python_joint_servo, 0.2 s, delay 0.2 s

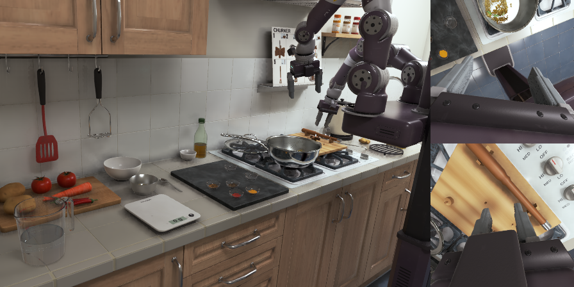R joints 22 68 0 74 14 25 1, 578 -373 150, 24 2 -97, -56 -81 -15, 41. L joints 10 -1 5 137 31 41 118, 318 158 393, 10 -32 -94, -49 -84 23, 94. Torso joints 973. Base. Camera -563 1348 603, 72 -63 -29, -64 -77 6
right.servo_j([0.385, 1.192, 0.002, 1.300, 0.250, 0.440, 0.019])
right.gripper.move(0.041)
left.servo_j([0.173, -0.022, 0.089, 2.397, 0.533, 0.708, 2.051])
left.gripper.move(0.094)
torso.move(0.973)
base.move(0.000, 0.000, 0.000)

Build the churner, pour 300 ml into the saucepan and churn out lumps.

right.servo_j([0.405, 1.317, -0.040, 1.109, 0.145, 0.592, -0.338])
right.gripper.move(0.036)
